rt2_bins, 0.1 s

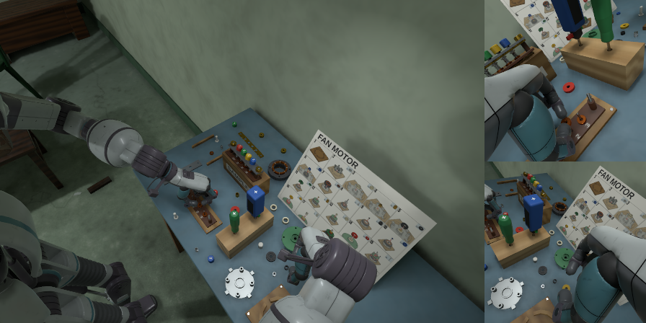R 535 -384 228, -30 7 -95, 76 62 -20, 15, tips 24 33 133, 26 83 135, 8 54 93. L 455 5 45, -2 -15 -99, -93 36 -4, 2, tips 24 -40 133, 27 -71 135, 9 -55 81. Base. Camera 286 -554 999, 32 53 -79, 84 -55 -2

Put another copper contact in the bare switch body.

0 128 128 128 128 128 128 222 128 128 128 128 128 128 128 128 128 128 128 126 128 128 128 255 128 128 128 128 128 128 128 128 130 128 128 128
